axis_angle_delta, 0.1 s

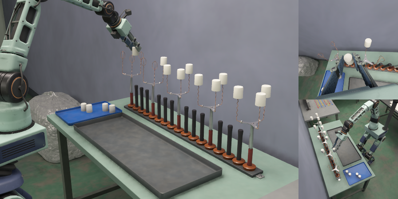R 747 97 377, 70 6 -71, 8 -100 0, 32. Base. Camera -505 -1156 696, 70 64 -32, 67 -74 -2

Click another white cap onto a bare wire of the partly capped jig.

position: 1.4 -3.0 1.4; rotation: -0.09 -0.09 -0.99 3.5; gripper: 0.0
base: 0.0 0.0 0.0
